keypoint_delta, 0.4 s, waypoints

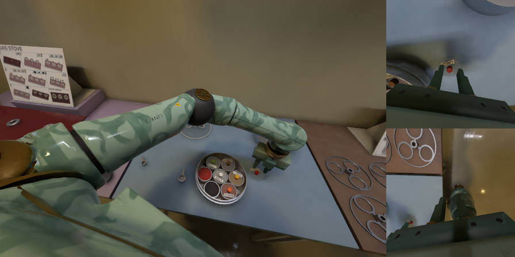R 491 372 -33, 0 100 -1, 9 -1 -100, 25. L 279 507 249, -1 100 0, 87 1 -50, 32. Base. Camera 554, 0 73 68, 100 0 0

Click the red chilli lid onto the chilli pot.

R500500500500500500500500500 L499502501500500499500500499 B500500500
